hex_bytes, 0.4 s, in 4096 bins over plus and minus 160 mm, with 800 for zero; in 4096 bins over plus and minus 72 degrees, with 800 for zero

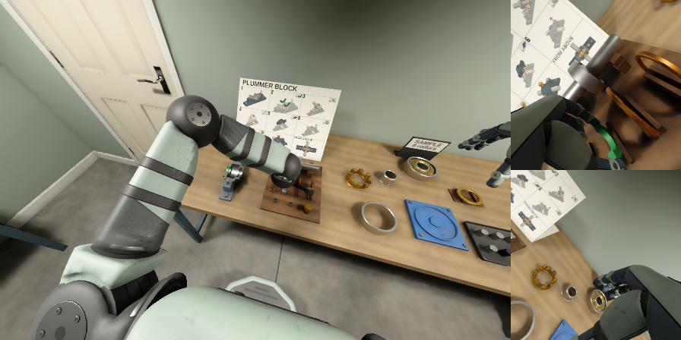R 441 255 219, 0 100 0, 25 0 97, 81, tips 13 -10 103, 18 89 104, 3 90 105, -11 90 102. L 116 559 369, 1 100 -1, -25 -1 -97, 31, tips 13 -8 104, 13 -68 105, 6 -36 57, -8 -34 51. Base. Head 14 52. Camera 598, 0 79 62, 100 0 0

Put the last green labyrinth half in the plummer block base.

7FC7FE8008008008000008008008008008008008008008008008008007178005A1800800800CC78008008008008008008007F27CA8007F37D4800800800800800
